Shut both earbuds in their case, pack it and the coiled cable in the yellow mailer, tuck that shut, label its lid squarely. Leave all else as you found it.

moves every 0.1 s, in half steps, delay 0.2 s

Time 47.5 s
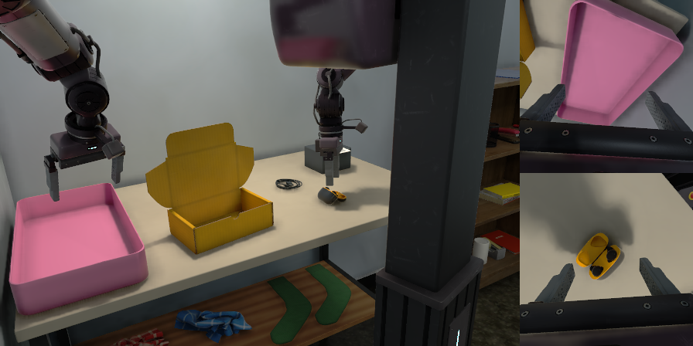C519 R551605532507599490474492404089e606487541 L414568442472591531427500432110e440478349

R489500498509432460500
R493500498506452470500
R497500499504468482500
R502500499503484490500
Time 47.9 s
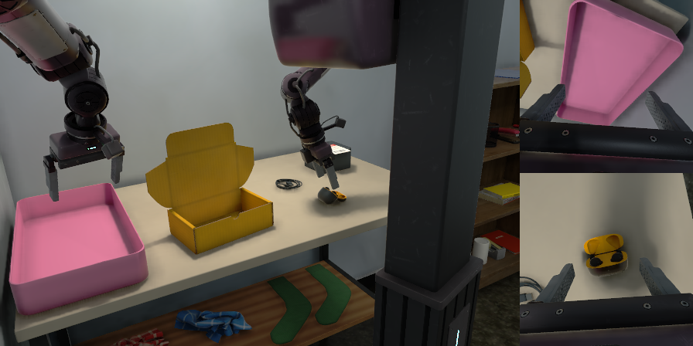C519 R548605532533593512532501405089e580493544 L413568442472591531427500432110e440478349

hold
hold
hold
hold
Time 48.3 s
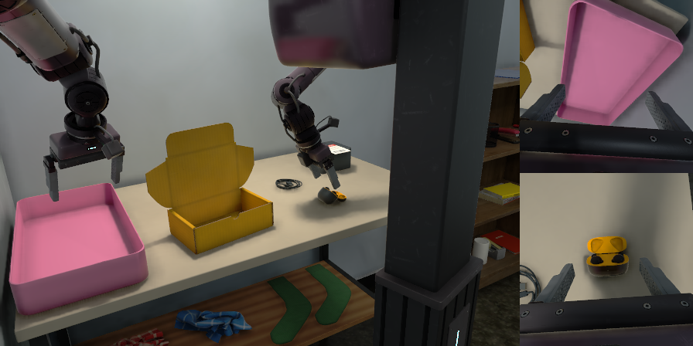C519 R547605532538591518542501409089e573495543 L414568442472591531427500432110e440478349

hold
hold
R504500500
hold
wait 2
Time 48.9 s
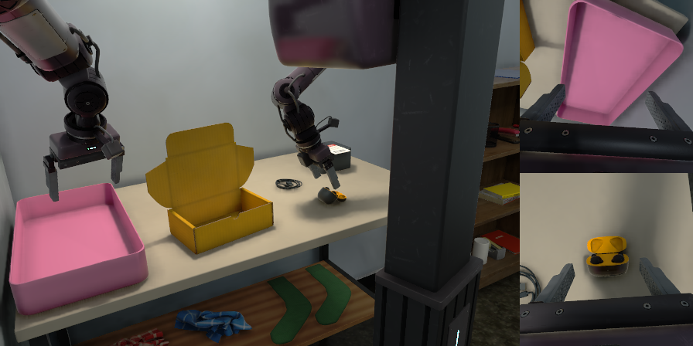C519 R547606532538591518541501409089e573495543 L413568442472591531427500432110e440478349

R504518499498502505500
R504536499495504508500
R504542499496502506500
R502540499498502505500e491514493
